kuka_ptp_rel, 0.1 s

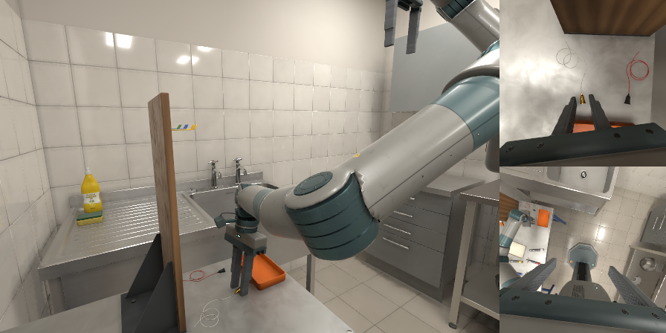R joints 142 10 -86 94 -38 97 -91, 359 54 698, 0 0 -100, 0 -100 0, 128. L joints 20 61 -35 92 -128 84 -63, 490 572 16, -2 17 -98, 99 12 0, 31. Torso joints 885. Camera -20 871 469, 82 -55 -18, -56 -83 -2

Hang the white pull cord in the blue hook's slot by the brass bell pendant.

L: PTP_REL {A1 0.08, A2 -0.11, A3 -0.07, A4 -0.14, A5 0.05, A6 0.05, A7 -0.07}
L: GRIP(0.0)
